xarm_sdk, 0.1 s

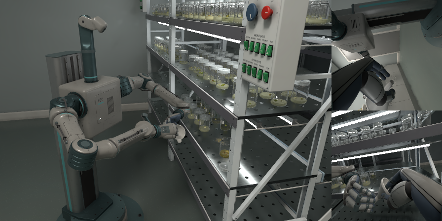R 391 185 137, -22 78 -59, 86 44 25, 0, tips 16 40 121, 20 58 122, 5 51 123, -12 54 119, -27 53 107. L 365 242 86, 55 -69 -48, 71 69 -18, 35, tips 15 -23 122, 21 -73 123, 4 -73 123, -13 -72 120, -28 -74 108. Camera 940 -923 729, -43 83 -36, 88 47 0
right.set_servo_cartesian([390.7, 184.6, 137.0, 156.7, -49.9, 135.2])
right.set_gripper_position(0)
right.move_thumb(15.6, 39.7, 121.4)
right.move_index(20.3, 57.7, 121.5)
right.move_middle(4.6, 51.2, 122.6)
right.move_ring(-12.1, 53.5, 119.2)
right.move_little(-27.1, 52.5, 106.7)
left.set_servo_cartesian([365.4, 242.4, 85.9, -159.7, 59.2, 151.8])
left.set_gripper_position(317)
left.move_thumb(15.0, -22.9, 121.7)
left.move_index(20.7, -72.6, 123.2)
left.move_middle(4.2, -72.5, 122.7)
left.move_ring(-12.6, -72.4, 119.7)
left.move_little(-27.6, -74.2, 107.7)

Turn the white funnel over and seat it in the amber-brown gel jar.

right.set_servo_cartesian([390.8, 184.5, 137.0, 156.7, -49.9, 135.2])
right.move_thumb(15.5, 50.4, 117.3)
right.move_index(21.0, 53.4, 120.8)
right.move_middle(4.7, 48.5, 121.4)
right.move_ring(-12.0, 51.9, 118.6)
right.move_little(-26.7, 52.1, 107.0)
left.set_servo_cartesian([360.4, 249.3, 89.9, -159.7, 59.2, 151.8])
left.set_gripper_position(312)
left.move_thumb(14.9, -22.9, 121.6)
left.move_index(20.7, -71.6, 123.2)
left.move_middle(4.3, -72.6, 122.7)
left.move_ring(-12.5, -72.8, 119.9)
left.move_little(-27.7, -74.7, 108.1)
